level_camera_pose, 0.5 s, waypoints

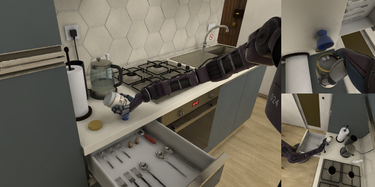R -106 440 744, -98 -15 13, -19 61 -77, 62, tips 15 3 104, 18 77 105, 3 79 105, -10 77 102, -23 70 92. Camera 1422, 0 47 88, 100 0 0
R473610436402485513481561423062t500500500i500500500m500500500r500500500l500500500

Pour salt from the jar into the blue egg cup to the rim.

R474609436403481513478559422048t499525498i500485500m500488499r500496500
